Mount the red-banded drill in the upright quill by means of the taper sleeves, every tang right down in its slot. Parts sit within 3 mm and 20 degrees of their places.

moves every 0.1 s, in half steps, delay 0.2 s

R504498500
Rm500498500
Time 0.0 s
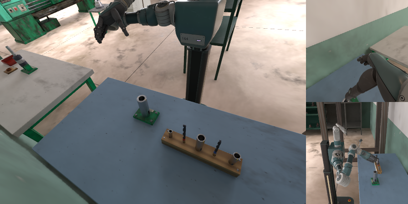C548 R447560399509565425401497486096t515488623i521606624m504606625r487607622l472604602e423573493

Ri498500500m500481499r500489501l500498501
Ri496500500m500456485r500458494l502476507
Ri495500500m502446462r502437467l506446496
Rm502461457r503451448l507440468
Ri498500500m502484471l505464455
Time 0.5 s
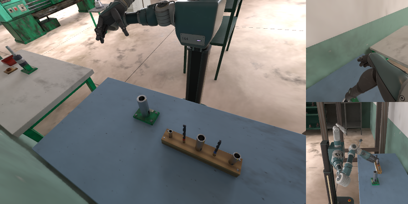C548 R447560399509565425401497486085t515488623i518605624m504570616r487574619l473587608e423573493

Rl501491466
Rm500499494l500501485
Ri500499500m500500495r500501495l500501494
Rt500506501i500494501
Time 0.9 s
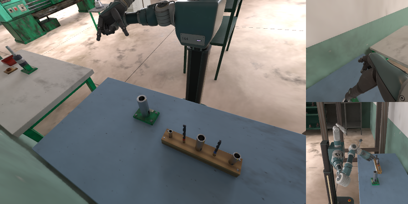C548 R447560399509565425401497486072t515488623i515605624m506543579r490539571l479538563e423573493

R504496500t500511501i500489501
Rt500512501i500486501
Rt500513500i500486500
R503498501t500512500i500487500
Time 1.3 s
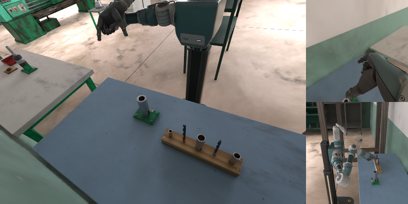C548 R447559399509565425401497486058t515496624i515596625m506544574r490540566l479539560e423573492

Rt500513500i500488500
Rt500506500i500495500
Rt500504500i500496500
Rt500503500
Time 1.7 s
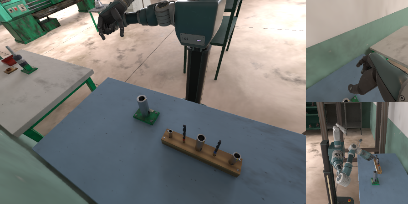C548 R447559399509565425401497486035t515512624i515579625m506544574r490540566l479539560e423573493

R506498499t500503500
Rt500501500i500499500
R506498499t501511498i501488498m500500498r500500498l500500499
Rt500502500i499500500m501500500r500501500l501500500
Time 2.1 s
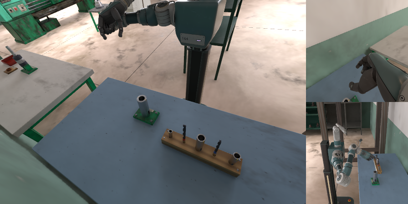C548 R447559399509565425401497486030t515515624i515577625m506544574r490540566l479539560e423573492

Rm500500501r500500501
R504498500i499506501r500500501l500500501 B500501499
B498507495
B496517488
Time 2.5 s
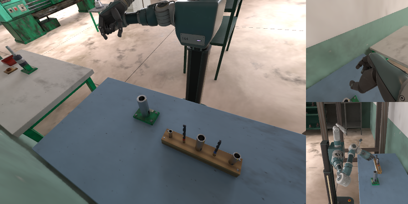C548 R447559399509565425401497486027t515518624i515576625m506543574r490540566l479539560e423573492

B494530480
B492541473
B489551466
B488558461
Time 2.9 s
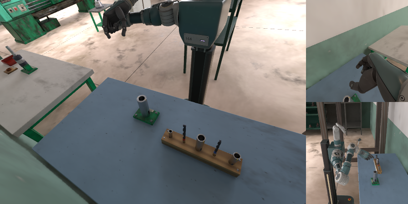C548 R454559400505565424400497491028t515517624i515577625m506544574r490540566l479539560e435573493

B488562458
B488564457
B488565456
B488563457
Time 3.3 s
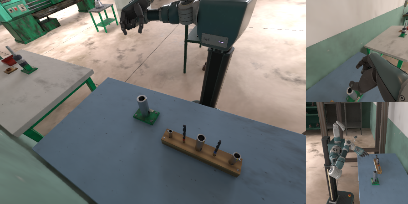C548 R472559402496565424400497503028t515517624i515577625m506544574r490540566l479539560e464573497

B489558460
B490552465
B492544471
B493534477
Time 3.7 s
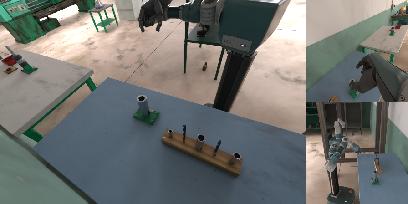C548 R490559401486565425401497515028t515517624i515577625m506544574r490540566l479539560e494573497

B495522484
B497510492
hold
hold
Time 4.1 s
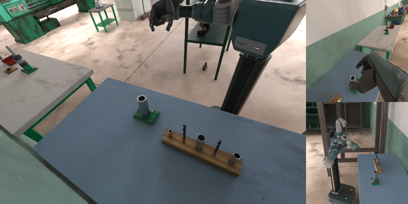C548 R497559400482565426402497520028t515517624i515577625m506544574r490540566l479539560e506573497

hold
hold
hold
hold
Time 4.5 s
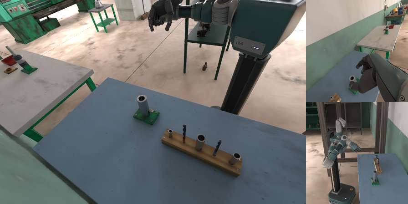C548 R496559401483565426402497520028t515517624i515577625m506544574r490540566l479539560e505573496

hold
hold
hold
R506500495500498500500
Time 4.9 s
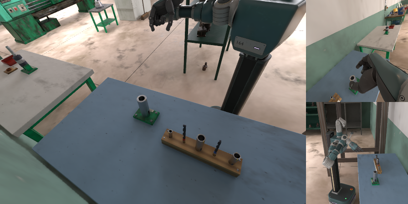C548 R496559401483565426402497520028t515517624i515577625m506544574r490540566l479539560e505573496

R510502489498494496500
R514506478498490492500
R519510469497486488500e499502498
R528512460495480485500e499504498
R536514454493476481500e498504496
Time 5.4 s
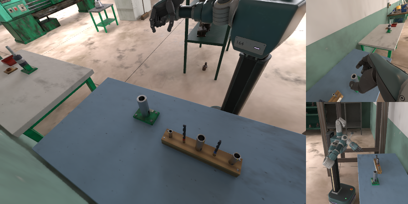C548 R498560397489565425401501515028t515517624i515577625m506544574r490540566l479539560e504574494

R543514447492472477500e495506494
R551514443490468474500e494510487
R558510440487466468500e491514486
R566506438484464461500e492514484
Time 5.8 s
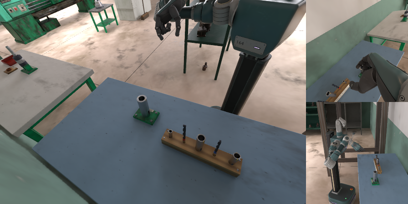C548 R506564387513560421401516496028t515517624i515577625m506544574r490540566l479539560e502575491

R572498437481464456500e491514480
R575490438480464452500e490512474
R576478440477464447500e489516472
R573466444474466439500e491516471
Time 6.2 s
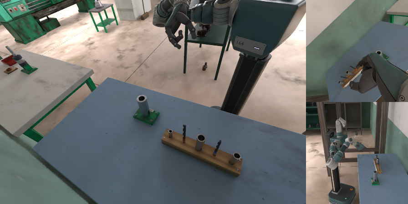C548 R521564373549541423415541468028t515517624i515577625m506544574r490540566l479539560e499578485

R566456447473470433500e491518471
R551448449473474429500e491522467
R533440449473480424500e491524462
R512438446473486420500e491526462
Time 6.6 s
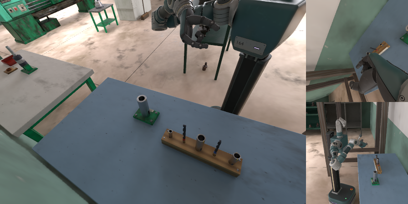C548 R537555362576498435450564441028t515517624i515577625m506544574r490540566l479539560e497582477

R489440443477492414500e493526457
R465448439481500412500e494528454
R441462435485508407500e497528451
R421480431494512401500e498528453
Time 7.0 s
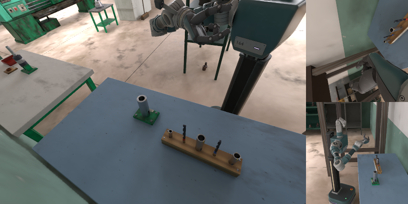C548 R537540350563443446497567426028t515517624i515577625m506544574r490540566l479539560e495586467

R410496432503512393500
R413508437509506387500e498514454
R425512449513498386500e500510458
R442516456515490387500e500504462
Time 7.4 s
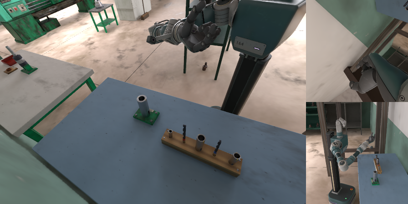C548 R517536336502416446537551422028t515517624i515577625m506544574r490540566l479539560e494590456

R460520461516486389500
R473528462517484390500
R487540462519486394500
R499548465520486398500
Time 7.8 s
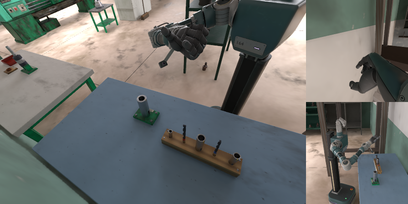C548 R502541326445446436570512430028t515517624i515577625m506544574r490540566l479539560e494589448

R513556467524488400500
R523562469527492401500
R535572466532498403500e502488457
R543582464539504409500e504480447
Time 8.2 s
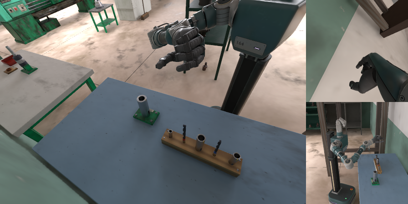C548 R501554319432507427568467434028t515517624i515577625m506544574r490540566l479539560e494588441

R546584465544512424500e507478439
R543580473545520441500e511480435
R537572480543524455500e513478439
R534564488539524466500e515478442
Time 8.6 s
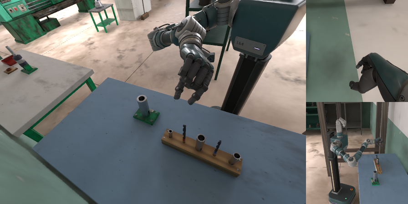C548 R510574312451564441537454419028t515517624i515577625m506544574r490540566l479539560e496584428

R531556495537524476500e515476447
R529546500534524482500e516478450
R529536504530522484500e515478457
R528532507527520487500
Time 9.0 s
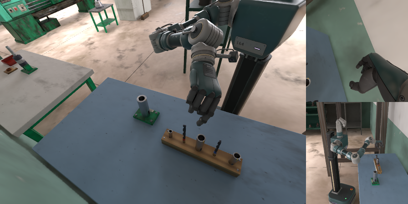C548 R517588311461587471511473404028t515517624i515577625m506544574r490540566l479539560e499579417

R523526507523518492500
R519520509520516495500
R517514508516514497500
R514510507512512497500
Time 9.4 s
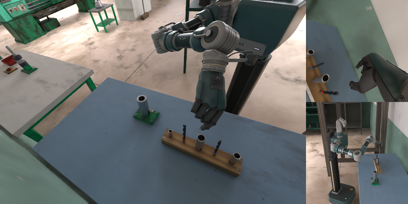C548 R522595313466594493495491401028t515517624i515577625m506544574r490540566l479539560e502576409

R509508505508508498500
R506504504506504499500
hold
hold
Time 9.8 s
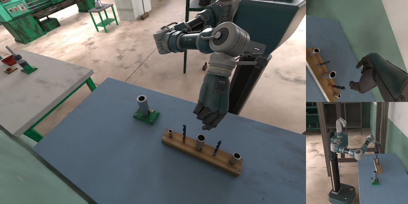C548 R524598315468595504487499401028t515517624i515577625m506544574r490540566l479539560e503575406

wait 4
R503500501
hold
hold
R504524498
R505552497
R508578498e500538509
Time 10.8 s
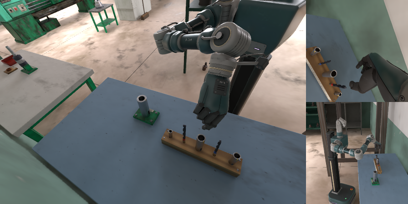C548 R524598315468595504487500401028t515517624i515577625m506544574r490540566l479539560e503576407

R510588498e501542511
R511580499
R510560498
R506532499
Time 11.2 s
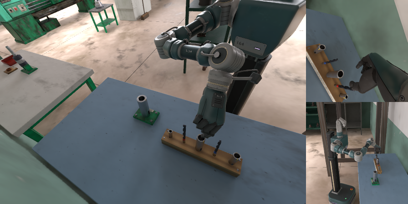C548 R525615315468595505487500401028t515517624i515577625m506544574r490540566l479539560e504585408

hold
R503500501
hold
R504504498t500504500i500497500
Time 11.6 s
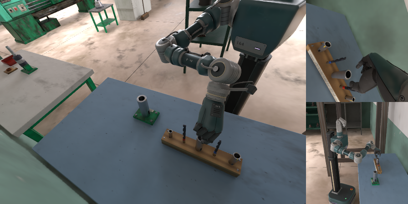C548 R526621315468595504487500401028t515517624i515577625m506544574r490540566l479539560e504587409

R504522498t500506500i500495500
R504542498t500506500i500495500
R502548499t500505500i500494500
R503540501t500504500i500494500
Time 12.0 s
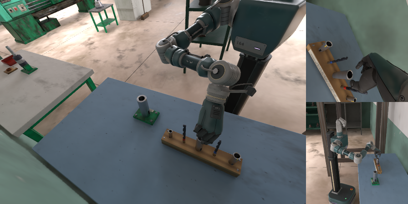C548 R526625314468595504487500401021t515522624i515573626m506543574r490540566l479539560e505590409

R503522501t500499500i500494500
Rt499500500i500499500
Rt500509498i501492498m500500499r500500499l500500499
Rt501518495i502485495m500500497r500500497l501500497
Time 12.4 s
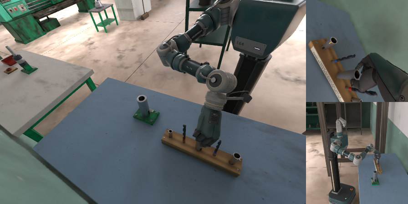C548 R526631315468595504487500401018t515523625i515568626m506543574r490540566l479539560e505593410

Rt502523493i503479493
Rm500500497r500500497l501501497
R504498498t502521494m500500497r500500497l501500497
R504494498m500500497r500500497l500500498
R504490498m500500497r500500497l500500498
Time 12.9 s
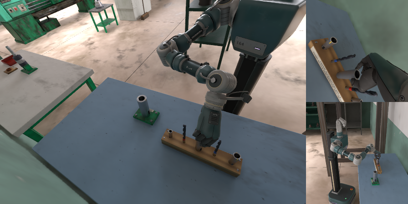C548 R526631315468595504487500401014t515526624i515567625m506544571r490540563l479540556e505593410

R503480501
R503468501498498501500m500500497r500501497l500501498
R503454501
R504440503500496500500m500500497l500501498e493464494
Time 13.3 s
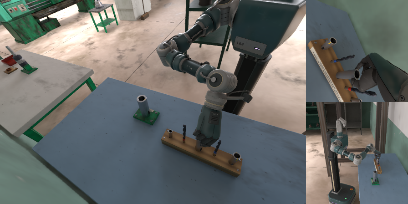C548 R526629314468595504487500401015t515526624i515567625m506544567r491540559l479540554e505591410

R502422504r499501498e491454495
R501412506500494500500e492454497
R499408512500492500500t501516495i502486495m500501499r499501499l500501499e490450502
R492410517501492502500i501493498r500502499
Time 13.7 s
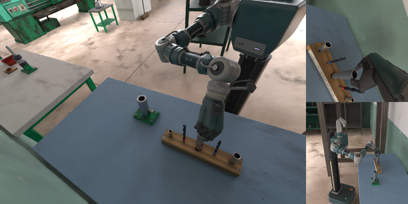C548 R526615315468595503490499401000t516539621i517553621m506544564r490541557l479541552e503583409

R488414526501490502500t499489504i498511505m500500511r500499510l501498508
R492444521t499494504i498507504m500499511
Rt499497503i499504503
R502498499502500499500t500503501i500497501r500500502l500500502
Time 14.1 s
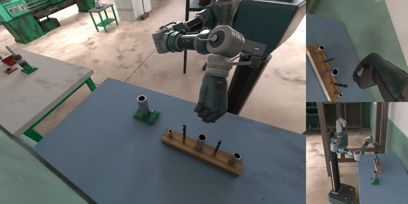C548 R524596319467594501497499400000t516537623i516557624m506543570r490541562l479540556e500574412

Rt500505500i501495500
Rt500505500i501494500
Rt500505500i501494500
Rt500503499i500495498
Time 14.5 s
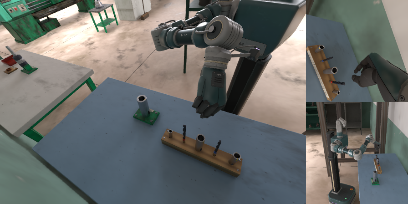C548 R523595319468595501497500400000t515538624i516555626m506543574r490540566l479539559e501574412

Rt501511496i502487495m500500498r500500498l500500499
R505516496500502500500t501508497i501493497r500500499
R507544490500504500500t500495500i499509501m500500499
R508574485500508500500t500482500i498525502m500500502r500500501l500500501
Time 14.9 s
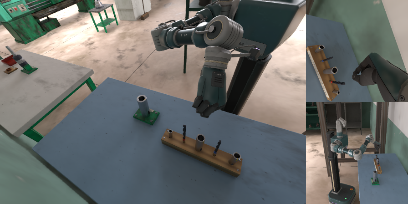C548 R523596319468595501497500400000t515539625i517549625m506543573r490540565l479539559e501575412

R511594481500512500500t500479500i498528501
R511592481500510500500
R510578484500508500500
R507548490498506501500i500502499
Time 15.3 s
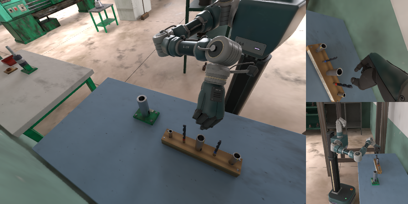C548 R525612316468595504490500400022t515521625i515572627m506543574r490540566l478539559e503584409

R505520496
hold
hold
R503502501t500502500
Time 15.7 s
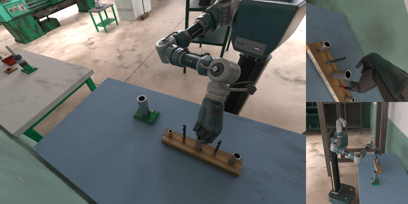C548 R526621314468595504487500401028t515517625i515577625m506543574r490540566l478539560e504588409

R503522501t500507500i500495500
R504542500e502516504
R504548498t500506500i500495500
R502540499t500505500i500495500
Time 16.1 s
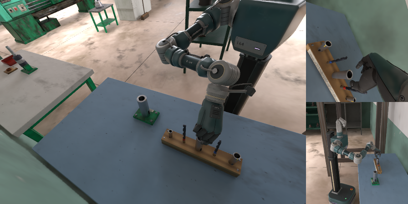C548 R526625314468595504487500401021t515522625i515573625m506543574r490540566l478539560e504590409

R503522501t500502500i500495500
R503506501t500499500i500495500
Rt500506498i500496499
Rt501515496i501490497m500500497r500500498l501500498
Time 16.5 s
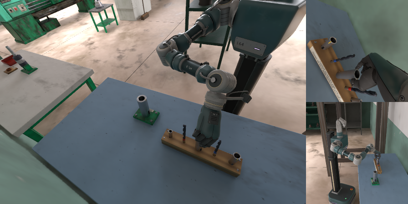C548 R526631315468595504487500401017t515524625i515569626m506543574r490540566l478539560e505592410

Rt502523494i502483495r500500497
Rt502522494i503480494m500500497r500500497l501500497
Rm500500497r500500497
R504496498m500500497r500500497l501500498
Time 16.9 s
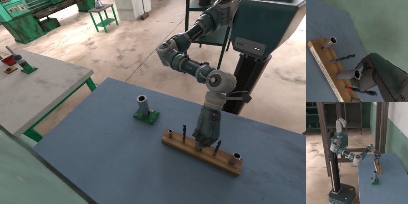C548 R526631315468595504487500401014t515527624i515568625m507544571r490540563l479539557e505592410

R502492499m500500497r500500497l501500498
R502482499m500500497r500500497l500500498
R503468501500498500500
R505452502m500500497r500501497l500500498
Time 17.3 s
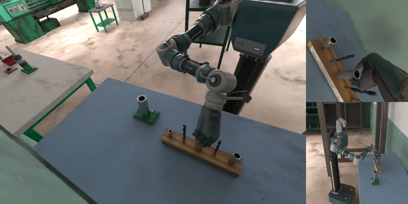C548 R526630314468595504487500401014t515527624i515568625m507544568r490540560l479539554e505592410

R504436503501498502500
R504422503501496502500m500500497l500501498
R500412504500494500500
R498406510500494500500m500501498r500501499l500501499e490448502
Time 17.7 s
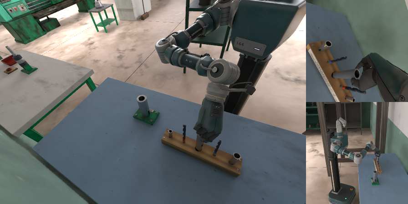C548 R526618315467594504489500401014t515527624i515568625m507544564r490541557l479540552e504586409

R495404518500494500500e488446508
R490406527500492500500e487452515
R485414534500490500500r499502499l500501499e482458528
R477424546500488500500
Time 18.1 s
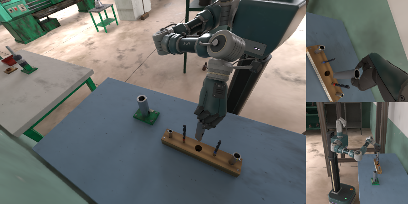C548 R524598318468595502494500400014t515527624i515568625m507545562r490542556l478541551e501575411

R471436556500488500500
R464452565500486500500
R458468571500484500500
R451484574500484500500
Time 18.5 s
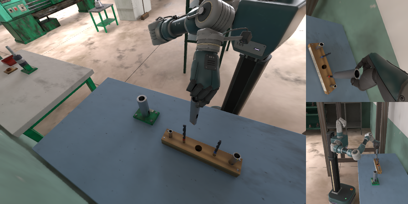C548 R517584329468595499503500400014t515527624i515568625m507545562r490543555l478542550e496570422

R446492574500484500500
R439500573501484502500
R435504568501484502500
R429506564500484500500e497516588
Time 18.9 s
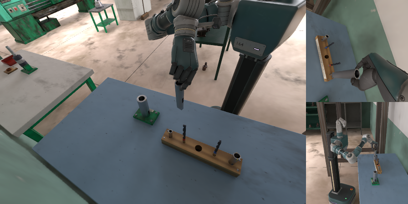C548 R505583345468595494516500401014t515527624i515568625m507545562r490543555l478542550e492574441

R426506559500482500500e502516579
R423506556500482500500e504514571
R421508553500484500500
R423506547500486500500
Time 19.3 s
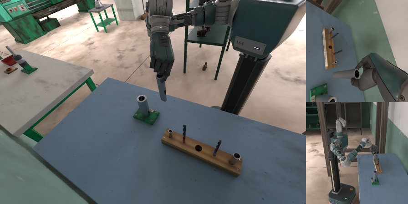C548 R488585359469595490528499404014t515527624i515568625m507545562r490543555l478542550e492577457

R429504542500486500500
R437502536501488502500
R447502529501490502500
R461502520501492502500
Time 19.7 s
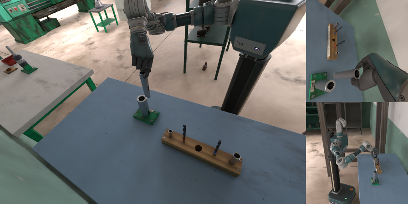C548 R472587368470595487538499407014t515527624i515568625m507545562r490543555l478542550e493579465

R474500515500494500500
R486496509
R495496504
R501496502499500503500
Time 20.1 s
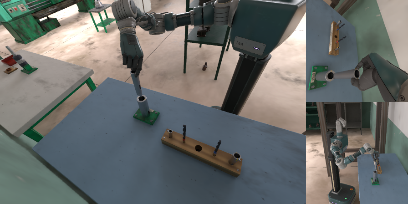C548 R465588372471595486542499409014t515527624i515568625m507545562r490543555l478542550e494579465

hold
hold
hold
hold
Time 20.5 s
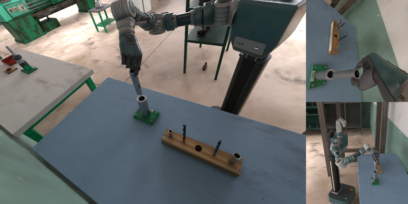C548 R464588372470594486542499409014t515527624i515568625m507545562r490543555l478542550e494579466

hold
R506496499
hold
hold
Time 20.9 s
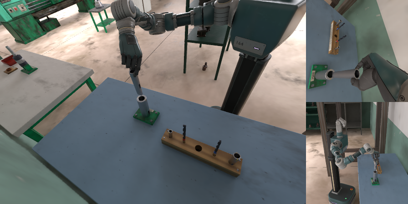C548 R465588372470594486542499409014t515527624i515568625m507545562r490543555l478542550e494579466

hold
R506500499
R506504499
R504510500
